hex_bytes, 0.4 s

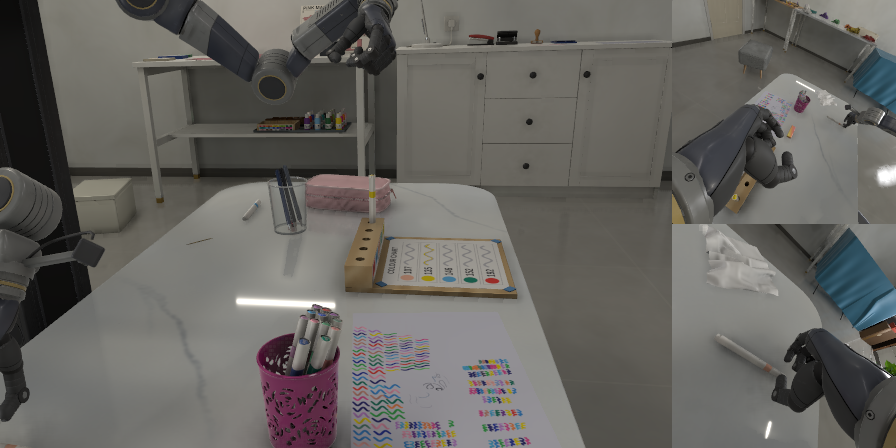R -362 379 481, 0 100 0, -22 0 -97, 11, tips 17 28 107, 18 66 107, 6 44 74, -10 40 66, -21 39 60. L 5 61 965, -67 64 -37, -56 -10 82, 14, tips 18 -26 107, 17 -67 108, 6 -44 74, -10 -40 66, -22 -39 60. Base. Camera 404, -1 33 95, 100 3 0

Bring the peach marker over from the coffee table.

80080891F8007FD81EE1F800800800800800800800800800800800800800800800800800800800800800D92800800800800800800800800800800800800800800800800800800
